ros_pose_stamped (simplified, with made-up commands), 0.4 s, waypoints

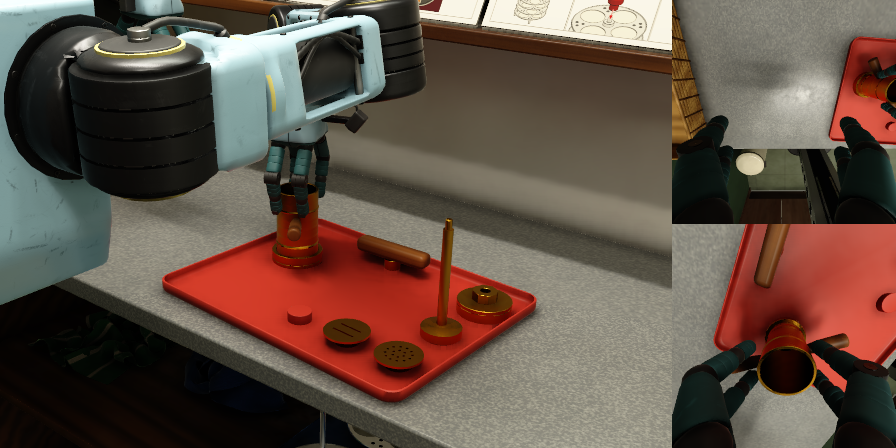R 528 18 96, 0 0 -100, -92 -38 0, 57, tips 19 -37 131, 19 36 131, -19 36 131, -19 -36 131. L 489 250 234, 0 0 -100, 0 -100 0, 112, tips 19 66 131, 19 -66 131, -19 -66 131, -19 66 131. Camera -294 -685 502, 73 57 -38, 62 -79 2
right_pose: {position: {x: 0.5280, y: 0.0180, z: 0.0964}, orientation: {x: -0.831, y: 0.556, z: 0.001, w: 0.001}}
right_gripper: {position: 0.0567}
right_thumb: {thumb_x: 0.0189, thumb_y: -0.0365, thumb_z: 0.1308}
right_index: {index_x: 0.0186, index_y: 0.0363, index_z: 0.1305}
right_middle: {middle_x: -0.0186, middle_y: 0.0362, middle_z: 0.1311}
right_ring: {ring_x: -0.0186, ring_y: -0.0363, ring_z: 0.1308}
left_pose: {position: {x: 0.4890, y: 0.2503, z: 0.2343}, orientation: {x: 1.000, y: 0.000, z: -0.001, w: 0.001}}
left_gripper: {position: 0.1117}
left_thumb: {thumb_x: 0.0186, thumb_y: 0.0661, thumb_z: 0.1310}
left_index: {index_x: 0.0186, index_y: -0.0661, index_z: 0.1310}
left_middle: {middle_x: -0.0186, middle_y: -0.0661, middle_z: 0.1310}
left_ring: {ring_x: -0.0186, ring_y: 0.0661, ring_z: 0.1310}

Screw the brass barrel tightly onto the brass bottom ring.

right_pose: {position: {x: 0.5282, y: 0.0186, z: 0.0957}, orientation: {x: -0.830, y: 0.558, z: 0.001, w: 0.000}}
right_gripper: {position: 0.0266}
right_thumb: {thumb_x: 0.0189, thumb_y: -0.0235, thumb_z: 0.1309}
right_index: {index_x: 0.0186, index_y: 0.0259, index_z: 0.1308}
right_middle: {middle_x: -0.0186, middle_y: 0.0261, middle_z: 0.1308}
right_ring: {ring_x: -0.0186, ring_y: -0.0243, ring_z: 0.1308}
left_pose: {position: {x: 0.4890, y: 0.2504, z: 0.2341}, orientation: {x: 1.000, y: 0.001, z: -0.001, w: 0.001}}
